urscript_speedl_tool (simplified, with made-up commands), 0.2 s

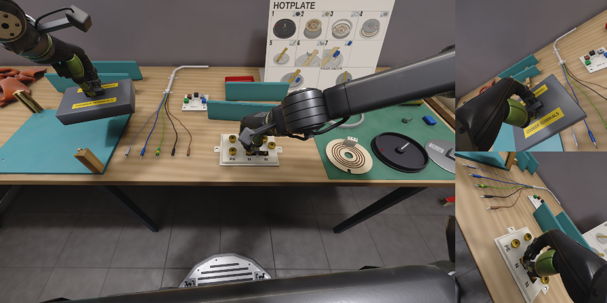R 64 403 325, 0 100 -1, -49 0 87, 5, tips 15 37 124, 23 56 125, 7 57 125, -10 40 67, -21 39 60. L -340 274 406, 0 100 0, 26 0 -97, 9, tips 16 -35 124, 24 -59 125, 7 -59 125, -10 -43 56, -22 -41 51. Base. Head -5 53. Camera 1300, 0 80 61, 100 0 0

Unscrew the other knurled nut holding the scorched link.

right: speedl(in_tool([-0.004, -0.004, 0.002, 0.02, -0.03, -1.31]), a=5)
right: rq_move(231)
right: set_thumb([0.000, 0.000, 0.000])
right: set_index([0.002, 0.009, 0.002])
right: set_middle([0.000, 0.000, 0.000])
right: set_ring([0.000, 0.000, 0.000])
right: set_little([0.000, 0.000, 0.000])
left: speedl(in_tool([0.002, -0.001, 0.000, 0.00, 0.00, 0.00]), a=5)
left: rq_move(255)
left: set_thumb([0.000, 0.000, 0.000])
left: set_index([0.000, 0.000, 0.000])
left: set_middle([0.000, 0.000, 0.000])
left: set_ring([0.000, 0.000, 0.000])
left: set_little([0.000, 0.000, 0.000])
set_base([0.000, 0.000, 0.00])
set_head([0.00, 0.00])
